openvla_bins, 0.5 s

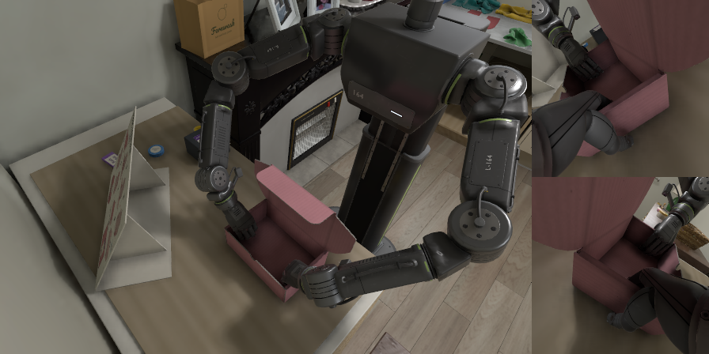R -55 146 952, 6 50 86, 67 62 -41, 24, tips 12 20 104, 17 58 106, 3 56 104, -10 58 101, -24 60 92. L 98 272 839, 20 61 77, 68 48 -55, 25, tips 12 -21 104, 17 -58 105, 3 -58 104, -10 -58 101, -24 -60 92. Base. Camera 824, 2 -68 -73

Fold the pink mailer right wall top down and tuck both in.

123 107 97 120 128 128 87 128 128 128 128 128 128 128 130 128 128 129 129 128 128 128 124 109 101 129 125 132 92 128 128 128 128 128 128 128 128 129 128 127 129 128 128 128 128 128 128
